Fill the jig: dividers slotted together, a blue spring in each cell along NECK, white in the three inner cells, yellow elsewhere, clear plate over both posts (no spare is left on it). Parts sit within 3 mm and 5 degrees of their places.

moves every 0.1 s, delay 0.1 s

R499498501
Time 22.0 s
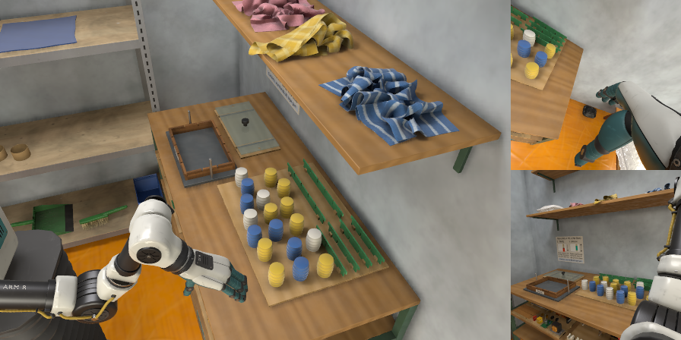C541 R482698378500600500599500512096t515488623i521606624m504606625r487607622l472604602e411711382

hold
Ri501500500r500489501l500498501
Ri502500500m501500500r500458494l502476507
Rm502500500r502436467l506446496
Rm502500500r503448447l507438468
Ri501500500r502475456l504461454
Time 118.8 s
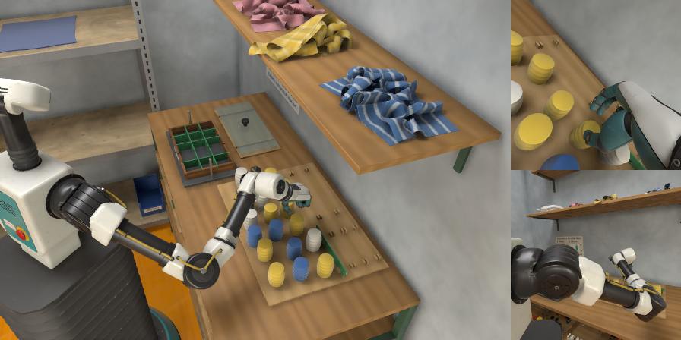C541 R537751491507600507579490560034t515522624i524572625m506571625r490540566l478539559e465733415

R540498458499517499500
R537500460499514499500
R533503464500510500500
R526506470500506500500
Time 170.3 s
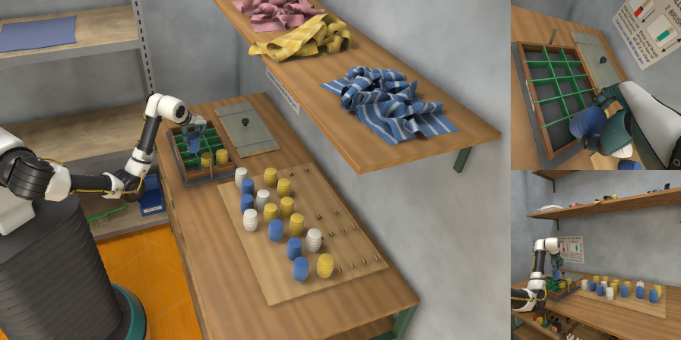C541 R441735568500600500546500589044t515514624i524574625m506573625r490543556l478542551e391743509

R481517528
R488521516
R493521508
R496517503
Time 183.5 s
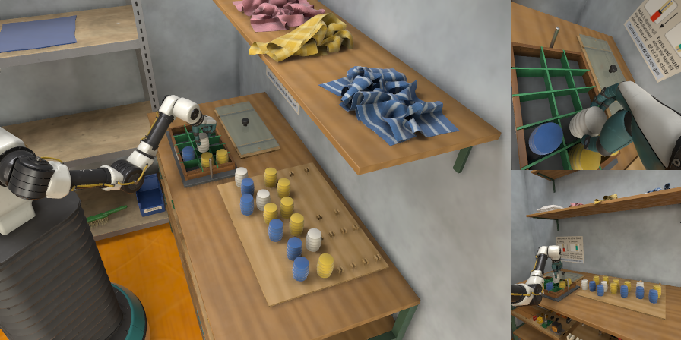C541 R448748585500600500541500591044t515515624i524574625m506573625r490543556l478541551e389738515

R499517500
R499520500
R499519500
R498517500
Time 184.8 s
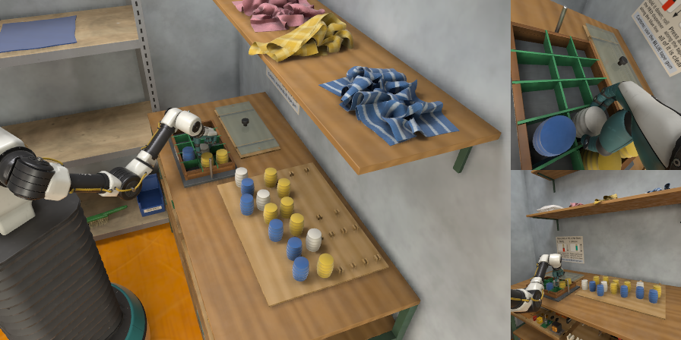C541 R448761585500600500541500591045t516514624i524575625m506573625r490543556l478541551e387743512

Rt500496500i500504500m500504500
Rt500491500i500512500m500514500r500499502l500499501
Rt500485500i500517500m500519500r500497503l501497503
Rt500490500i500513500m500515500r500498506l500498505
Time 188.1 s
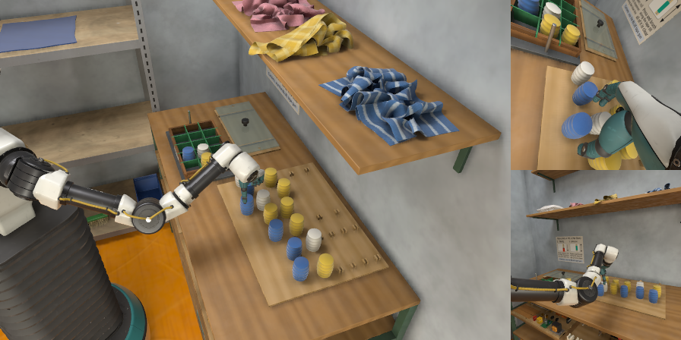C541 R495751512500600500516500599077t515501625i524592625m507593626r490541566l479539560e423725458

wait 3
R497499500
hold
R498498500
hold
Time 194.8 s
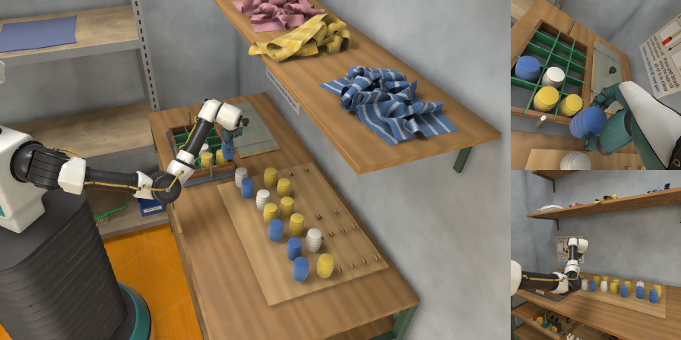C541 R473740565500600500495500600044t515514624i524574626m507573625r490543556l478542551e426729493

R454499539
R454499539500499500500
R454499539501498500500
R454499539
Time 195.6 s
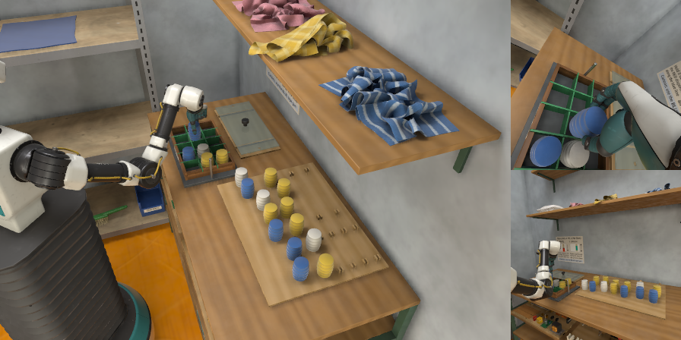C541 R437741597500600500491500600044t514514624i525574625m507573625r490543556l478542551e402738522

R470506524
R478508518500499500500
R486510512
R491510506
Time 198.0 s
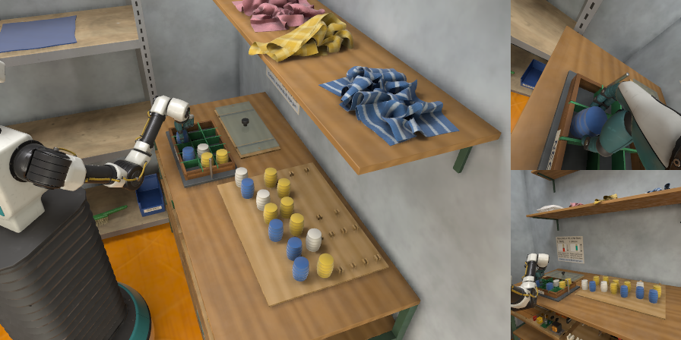C541 R422762609501600501490499600046t515514624i524574625m506573625r490543556l478542551e386746526

Rt500496500i500504500m500504500
Rt500491500i500512500m500514500r500499502l500499501
Rt500485500i500517500m500520500r500500504l501497503
Rt500491500m500515500r500499505l501498505
Ri500507500r500497505
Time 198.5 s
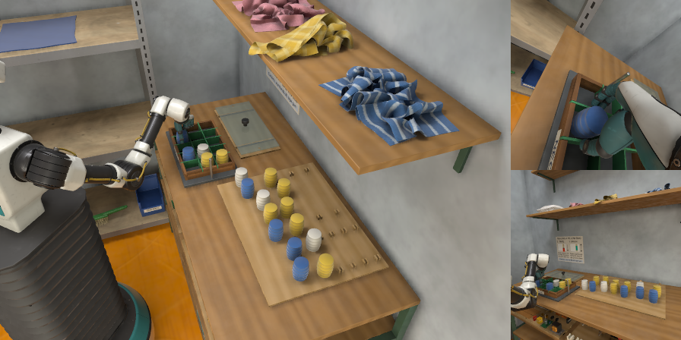C541 R422762609500600501490500600060t515507624i524582626m506582626r490543557l478541551e385746526

Rt500501500i500501500m500501500r500497504
Rr500498503l500501503
R500493499r500500502
R501485498r500500502l500500502
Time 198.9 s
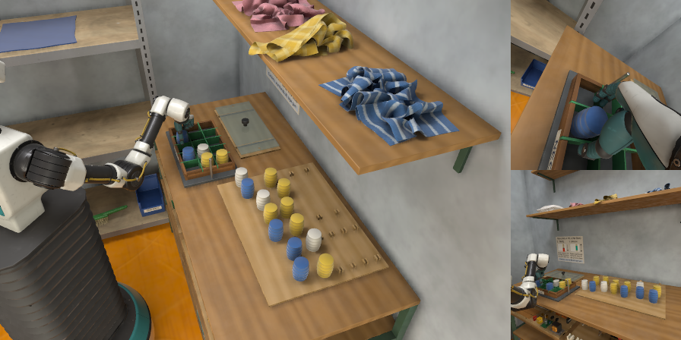C541 R422762609500600501490499600077t515501624i524592626m506593626r490540563l479539556e385746526

R505476493l500500501
R511470486500501500500r500500502l500500501
R521472476500504500500l501500501
R530477465500510500500
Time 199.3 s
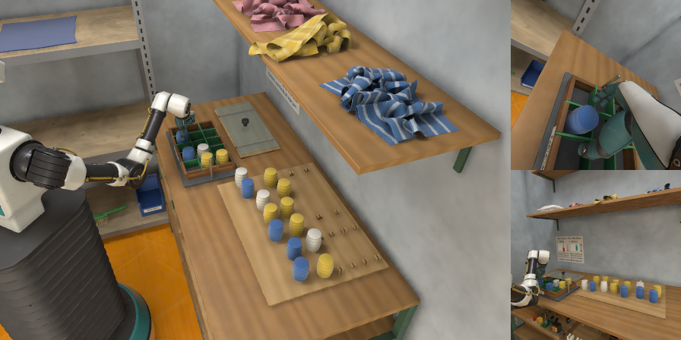C541 R425754606501600501491499600077t515501624i524592626m506593626r490540565l478540558e389744526

R536484458500515500500
R538489456500518500500
R538493456500519500500
R538495457500520500500
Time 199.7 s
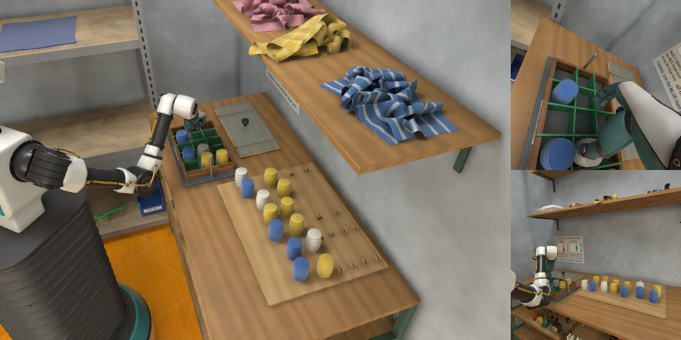C541 R439748591501600501509499600077t515501624i524592626m506593626r490540566l479540559e400746515

R538495457500521500500
R538494457500521501500
R538494457500520501500
R539494456499521500500
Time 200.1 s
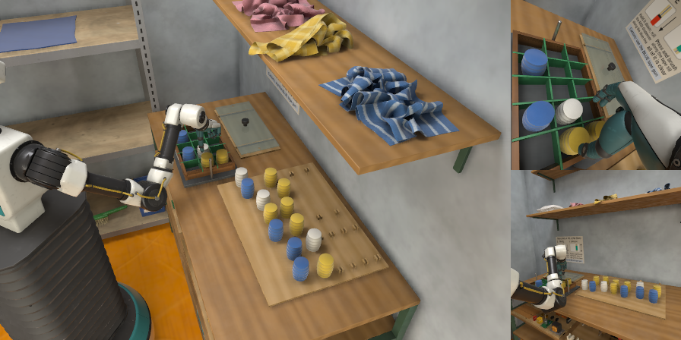C541 R455746575500600501536499593077t515501624i524592626m506593626r490540566l479540559e412746498

R538495457499521500500
R537494457500520500500
R538494457500520500500
R538494456500519499500
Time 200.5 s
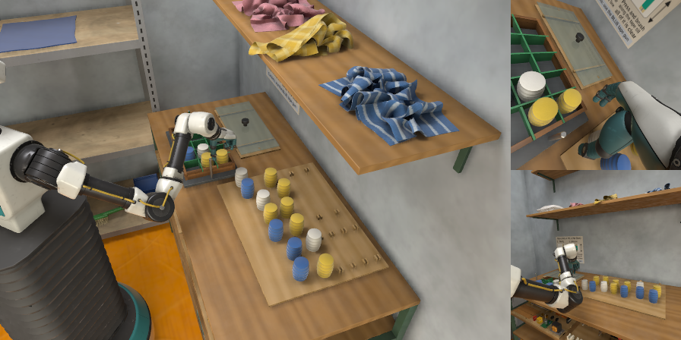C541 R471745558500600500561500579077t515501624i524592626m506593626r490540566l479540559e423740480

R537497458500517499500
R534500461500514500500
R528504467500510500500
R521508475500506500500
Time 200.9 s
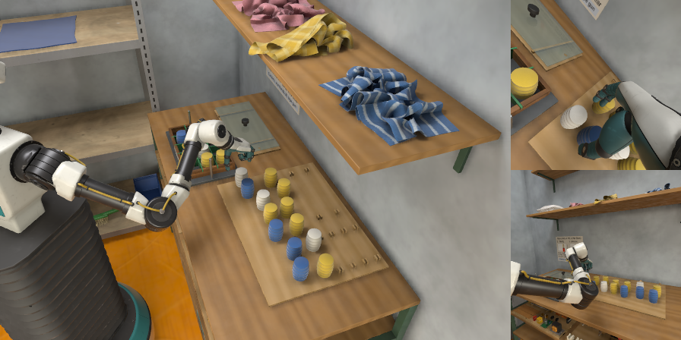C541 R487745541500600500578500562077t515501624i524592626m506593626r490540566l479540559e429728462

R514511484
R508513491
R503510495
hold
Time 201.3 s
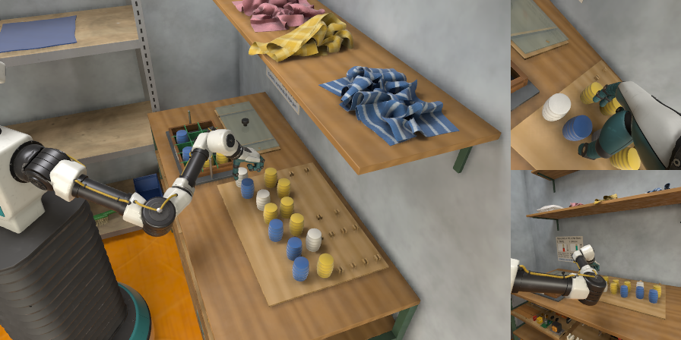C541 R494749534500600500581500558077t515501624i524592626m506593626r490540566l479540559e431722454

hold
R498498500
hold
R499500500t500506500i500496500m500495500
R499510500
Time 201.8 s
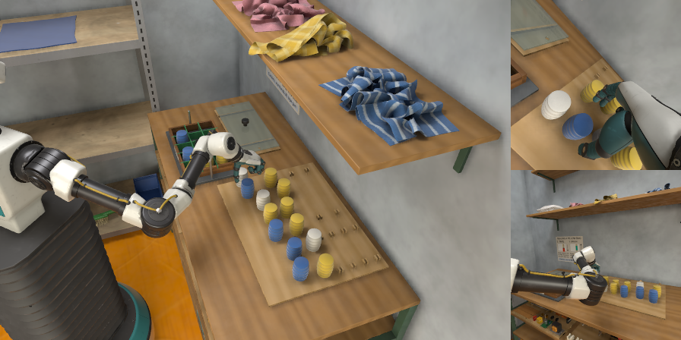C541 R494751533500600500581500558077t515501624i524592626m506593626r490540566l479540559e431721453

R500519500i500496500
R500523500t500505500i500496500m501495500
R500521500t500505500i500496500m501495500
R499516500t500505500i500496500m500495500
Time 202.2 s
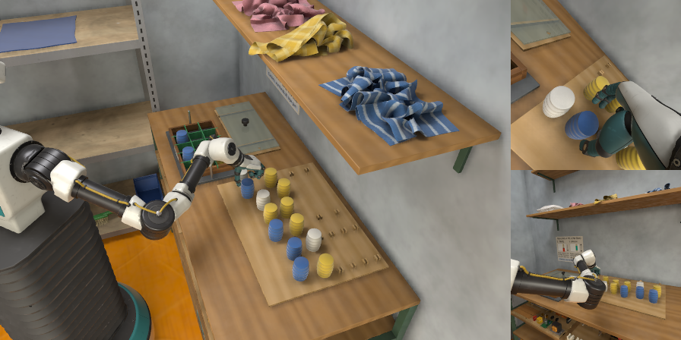C541 R495756533500600500581500558067t515507624i524588626m506588626r490540566l479540559e429725453

R499511499t500505500i500496500m500495500
R498505499t500504500i500496500m500495500
Rt500504500i500495500m500494500
Rt500504500i500495500m500494500
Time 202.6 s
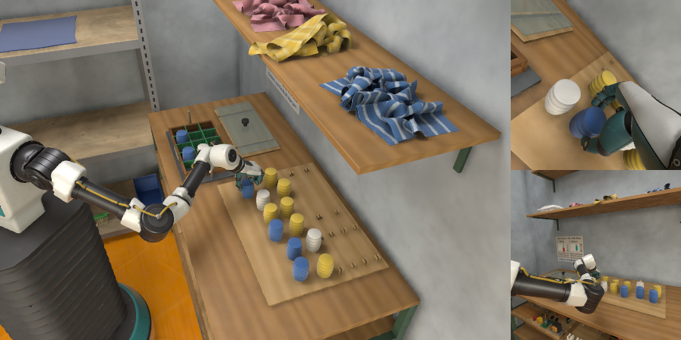C541 R495763533500600500581500558054t515513624i524582626m506581626r490540566l479540559e428728454

R499498500t500504500i500495500m500494500
Rt500504500i500495500m500494500
Rt500499500i500498500m500499499
Rt501505500i500498500m500497499r500501499
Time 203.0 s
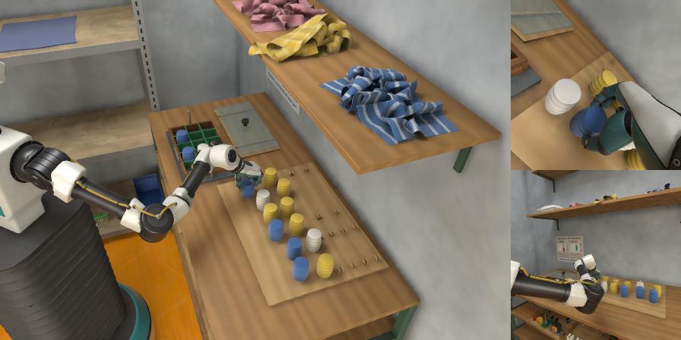C541 R495763533500600500581500558047t515515624i524577626m506575626r490540566l479540559e428729454

Rt501512498i499496499m500495498r500500497l500500498
Rt501517498i499494499m500493498
Rt501515498r500500497l500500497
Rt501515498i500492499m500491498r500500497
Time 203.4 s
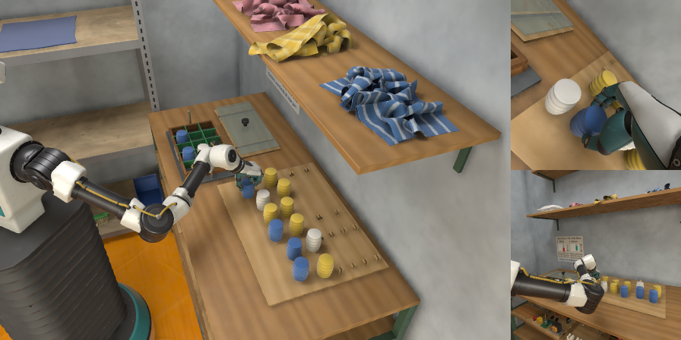C541 R495763533500600500581500558045t515517624i523577625m506575625r490540564l479540557e428729454

Rr500500497l501501498
Rr500500497l501501498
hold
Rm499492498r500500497l500500498
R499498500
Rr500501497l500500498
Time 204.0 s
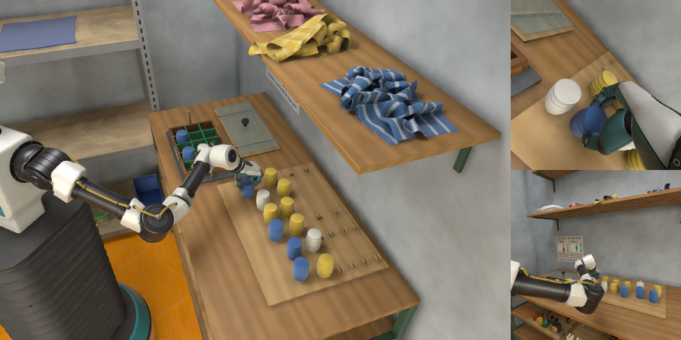C541 R495763533500600500581500558044t515516624i524576625m506574625r490540559l479541554e428729454

hold
R499498500
Rm500492498r500501499l500501499
hold
R499493500
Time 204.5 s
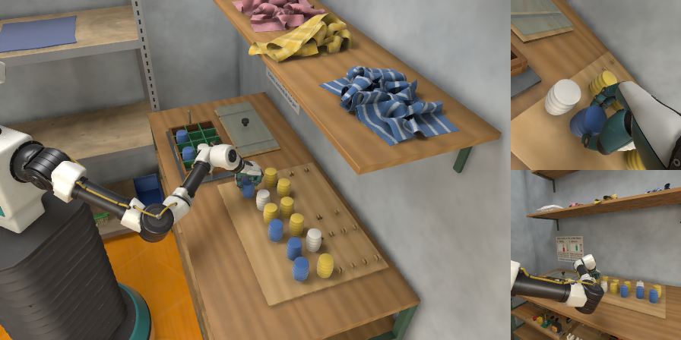C541 R495763534500600500581500558044t515516624i524576625m506574625r490541557l479541552e428729454

R499485500r499502499
R499474499
R498466499
R495459504
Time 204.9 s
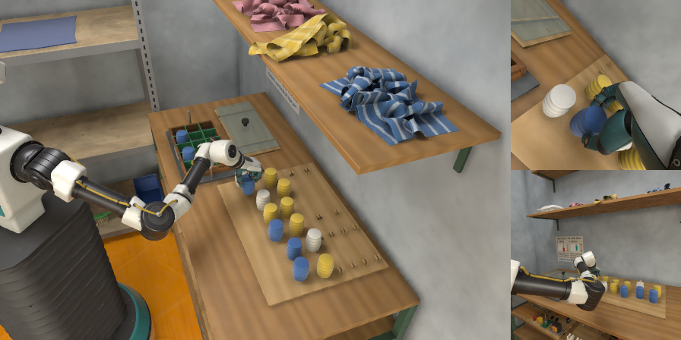C541 R495758534500600500581500558044t515516624i524576625m506574625r490543556l478542551e429726454

R489455511500499500500
R480459522500497500500
R471470533499495500500
R465482541499494500500
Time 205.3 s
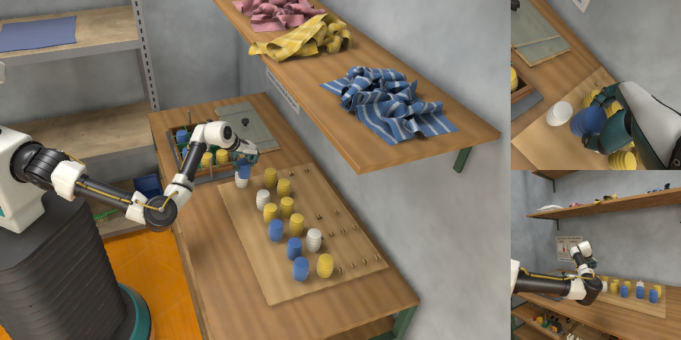C541 R492742537500600501580499559044t515516624i524576625m506574625r490543556l478542551e431724459

R463490544500493500500
R462495544500492500500
R462497543500492500500
R461497543500491500500
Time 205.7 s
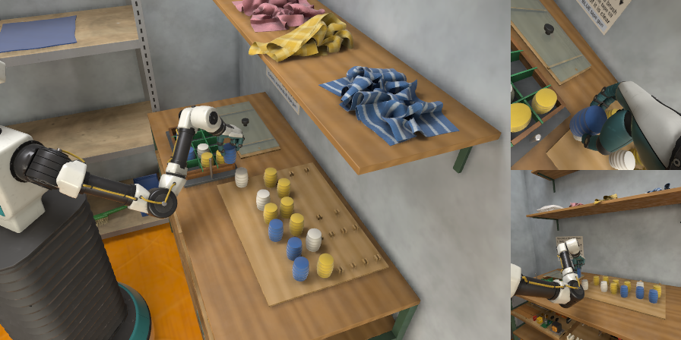C541 R476738556500600500574500568044t515516624i524576625m506574625r490543556l478542551e424737483

R462497543500491500500
R462497543499492500500
R462498543499492500500
R461497544500491500500
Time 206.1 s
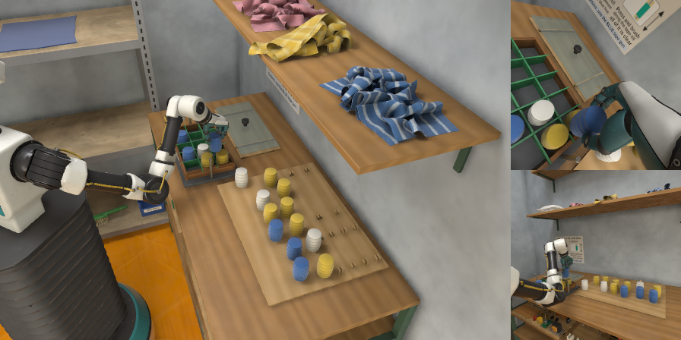C541 R460737573500600500565500576044t515516624i524576625m506574625r490543556l478542551e412742505

R462497543500491500500
R462497543500492500500
R463497543500492500500
R463497543501492500500
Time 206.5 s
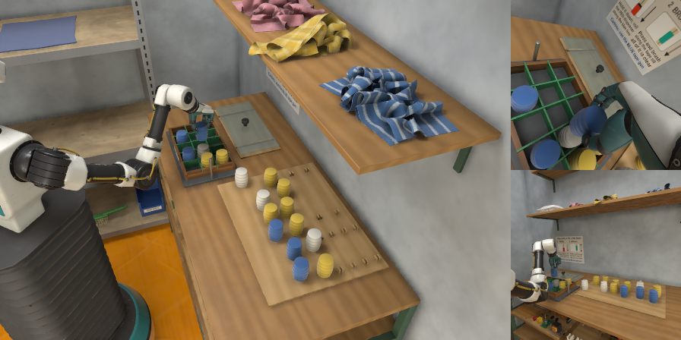C541 R445737591500600499556501583044t515516624i524576625m506574625r490543556l478542551e398741522

R462497543501491500500
R462498543501492499500t500515497i498492499m500493498
R462499543500493499500
R464503540500494500500
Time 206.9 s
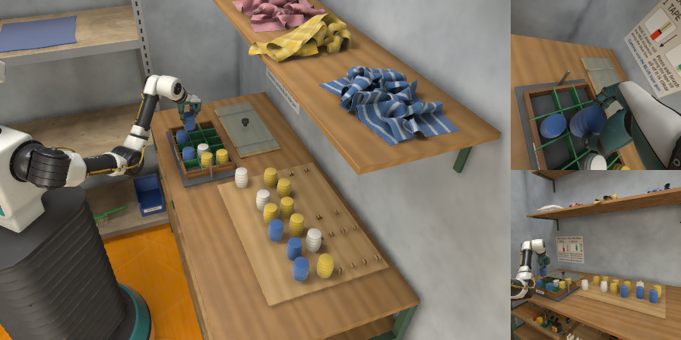C541 R430737608500600500546500589044t515516624i524576625m506574625r490543556l478542551e385737534

R469508535500496500500
R476513526501498500500
R483516518
R490517510
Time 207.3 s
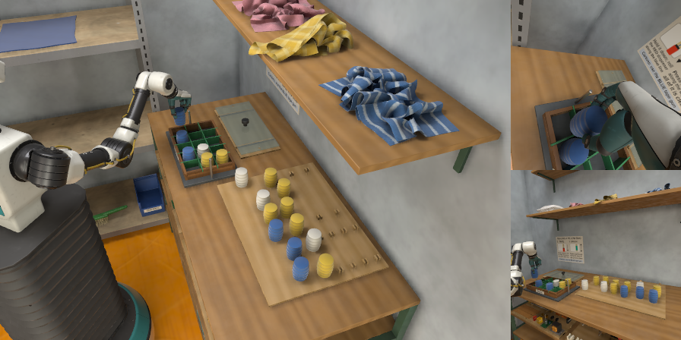C541 R420740620500600499541501591044t514516624i523576625m506574625r490543556l478542551e375732540

R494515505
R497511501
hold
hold
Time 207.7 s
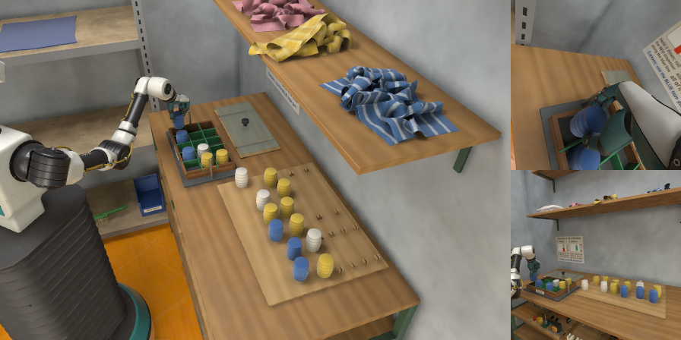C541 R417747623500600500541500591044t514516624i523576625m506574625r490543556l478542551e373734540

hold
hold
R498503498
R497508497501500500500
R497514497
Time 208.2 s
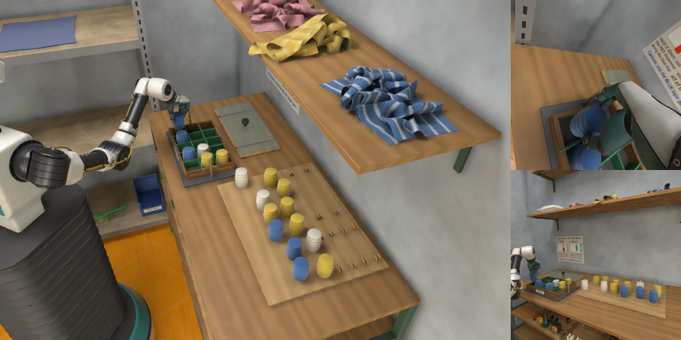C541 R417748623500600500541500591044t514516624i523576625m506574625r490543556l478542551e372735540

R498517499
R499519499
R499520499
R499517499
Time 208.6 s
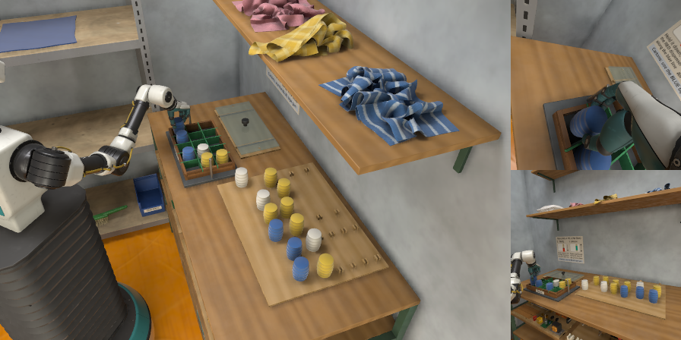C541 R417755622500600501541499591044t514516624i523576625m506574625r490543556l478542551e372739537

R499513499
R499508500
R498504500
R498501499
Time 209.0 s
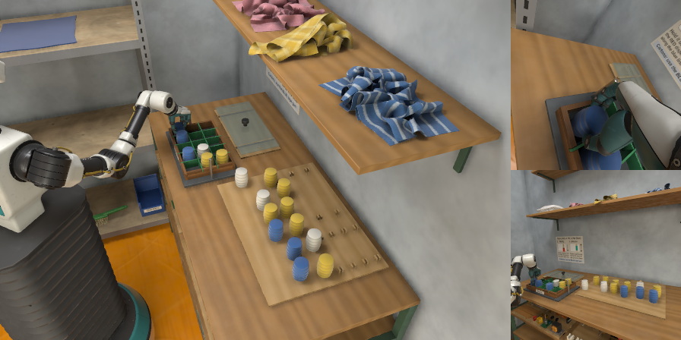C541 R417761622500600501541499591044t514516624i523576625m506574625r490543556l478542551e371741536

R498500499
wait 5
R499499499
hold
hold
Rt500508499i500496499m500496499
Rt500499500i500499500m500499500
Rt500498500i500502500m500502500
Rt500496500i500504500m500504500
Rt500491500i500511500m500513500r500499502l500499502
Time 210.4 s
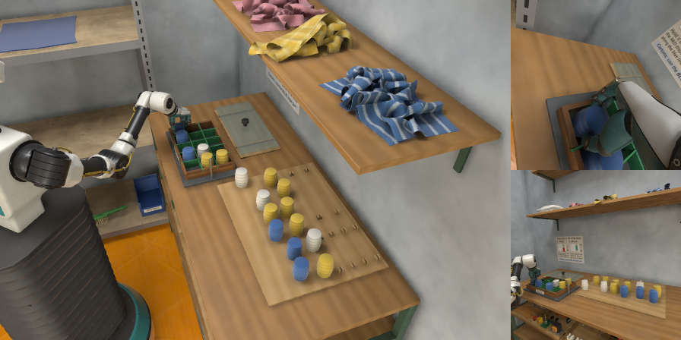C541 R417762622500600501541499591048t514514624i523578625m506576626r490543556l478542551e371742535

Rt501485500i500515500m500517500r501497503l500498504
Rt501489500i500511500m500513500r500498506l500499503
Rr500499504l501498503
Rt500499500r500500503l501498503
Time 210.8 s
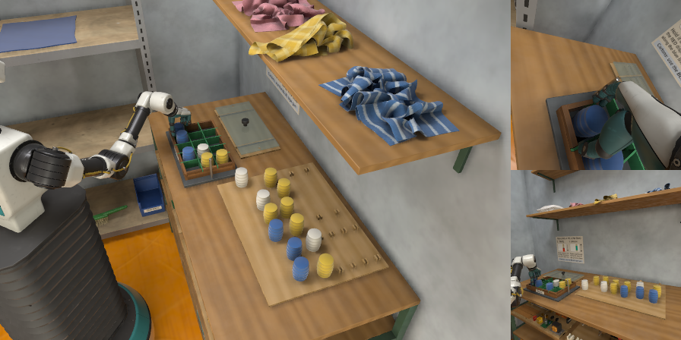C541 R417762622500600501541499591076t515501624i523592626m506592626r490540560l478540555e371742535

Rr500500502
R498494500r500500502l500500502
R498485500r500500502
R500475498r500500502l501500501
R503466495r500500502l501500502
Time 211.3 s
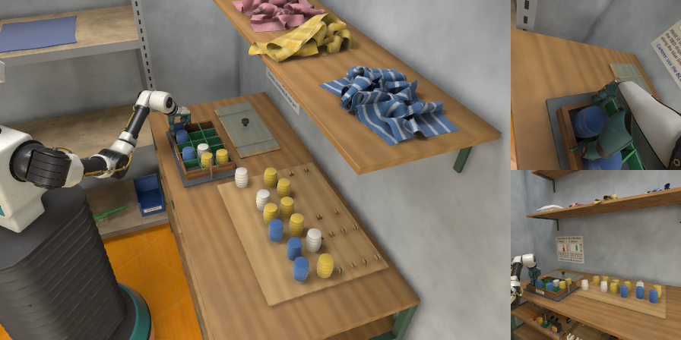C541 R417760622499600501541499591077t515501624i523592625m506592626r490540564l478539558e371741536

R511465486r500500502
R521469474500502500500
R530478464500505500500
R535487458500507500500
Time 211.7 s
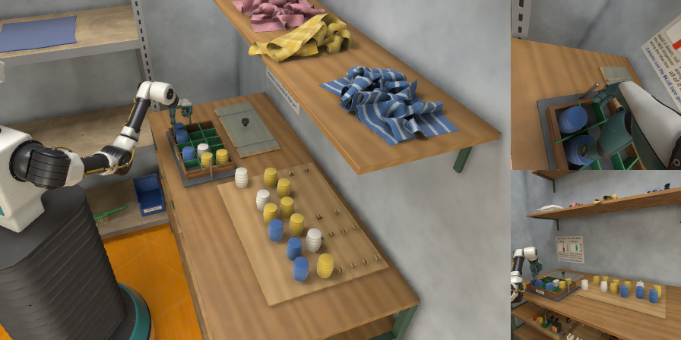C541 R420749619500600501542499591077t515501624i523592625m506592626r490540566l479538560e375739536

R536495456500509500500
R536499456500510500500
R536500456499511500500
R536500456499511500500
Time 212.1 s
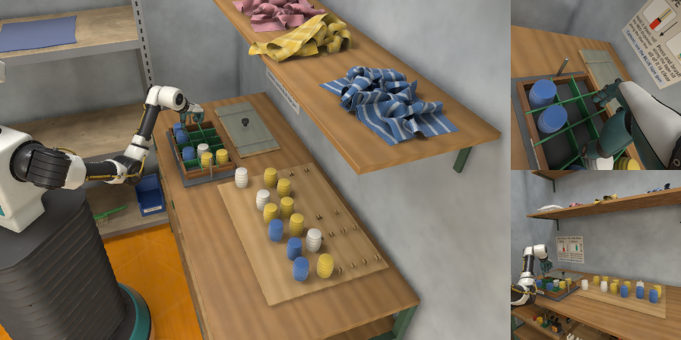C541 R435745603500600502551498586077t515501624i523592625m506592626r490540566l479539560e387744527

R537500456499511500500
R537500456500511500500
R537500455500511500500
R536501456500511500500
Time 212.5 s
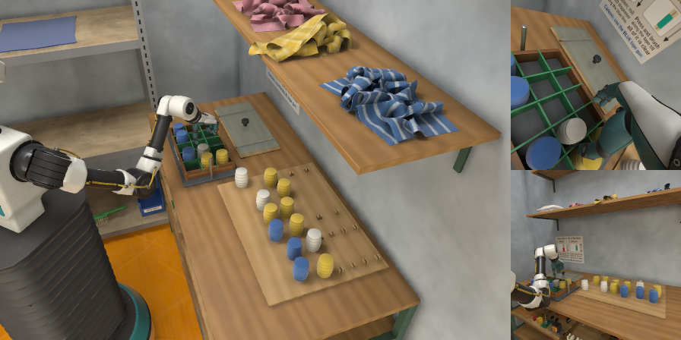C541 R452746583500600501565499576077t515501624i523592625m506592626r490540566l479539560e400747514

R537500456500511500500
R537500456500511500500
R536500456499511500500
R536500456499511500500
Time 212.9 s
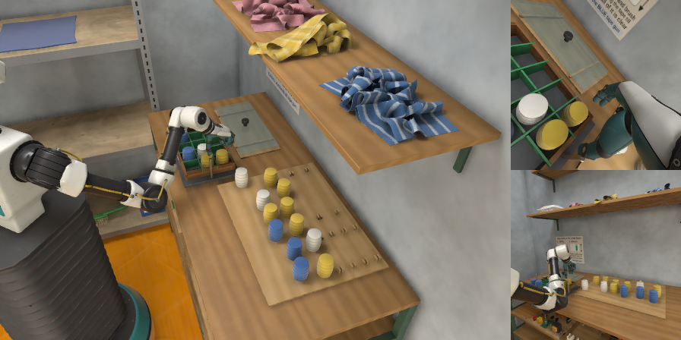C541 R468747566500600501576499565077t515501624i523592625m506592626r490540566l479539560e413746496

R537500456500511500500
R537500456500511500500
R537500456500512500500
R536500456500511499500
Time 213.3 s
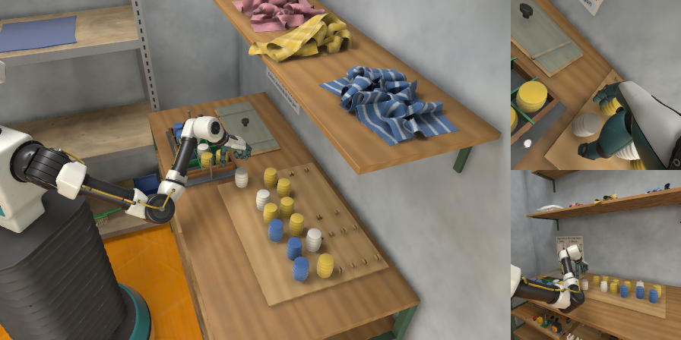C541 R481748551500600501584500555077t515501624i523592625m506592626r490540566l479539560e423739477

R536500456500511499500
R536500456500511500500
R537500456500511500500
R537500456500511499500
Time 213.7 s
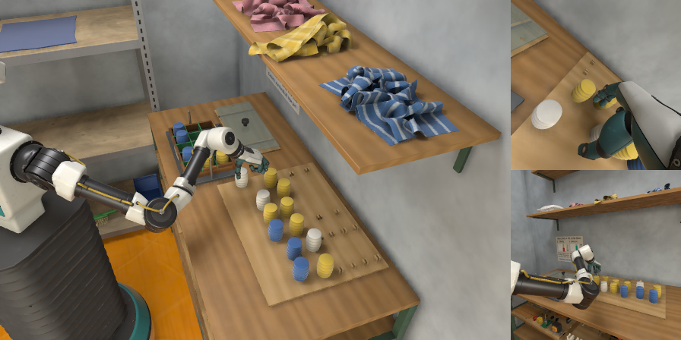C541 R499749532500600500592500539077t515501624i523592625m506592626r490540566l479539560e430728461

R537500456500512499500
R537500456500512500500
R536500456499511500500
R536500456499510499500
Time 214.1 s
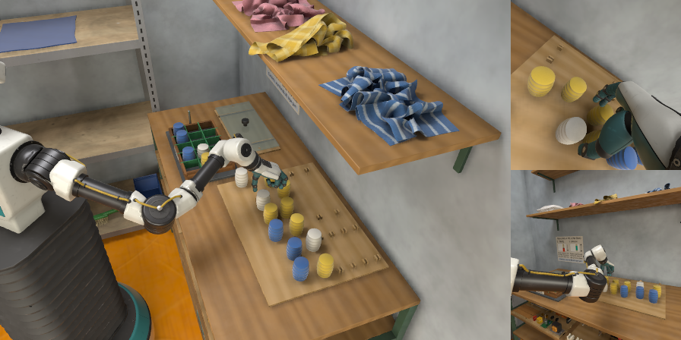C541 R515750515500600501597500524077t515501624i523592625m506592626r490540566l479539560e432719454

R534500459500509499500
R531500462500507499500
R525500469499504500500
R519500475499502499500
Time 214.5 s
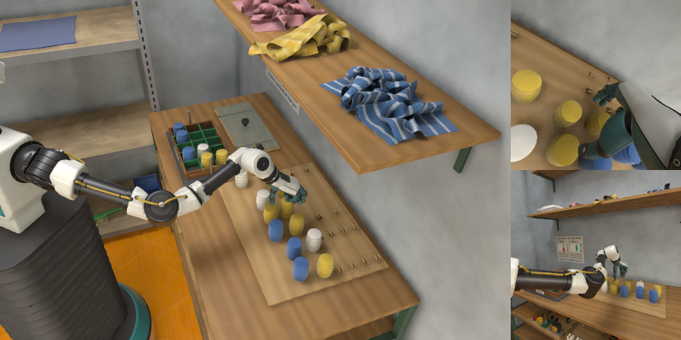C541 R530750498500600501599500512077t515501624i523592625m506592626r490540566l479539560e433718460

R514500482
R510499485
R505499491
hold
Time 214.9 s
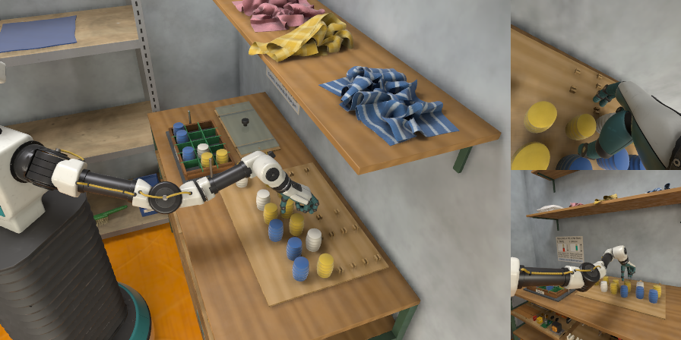C541 R538751490500600500600500510077t515501624i523592625m506592626r490540566l479539560e435715469

hold
R497497499500500500500
hold
R496498500
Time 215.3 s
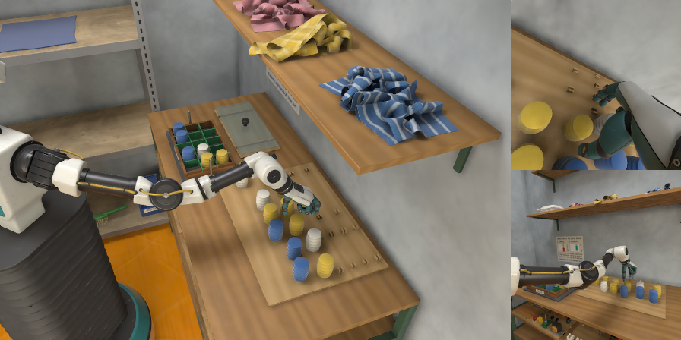C541 R539751489500600500600500510077t515501624i523592625m506592626r490540566l479539560e435714471

hold
hold
hold
hold
R496497499
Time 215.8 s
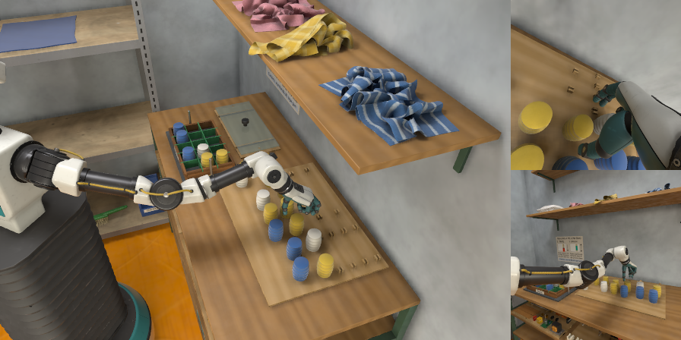C541 R539751489500600500599500510077t515501624i523592625m506592626r490540566l479539560e435714471

R495496499
hold
hold
R496498499
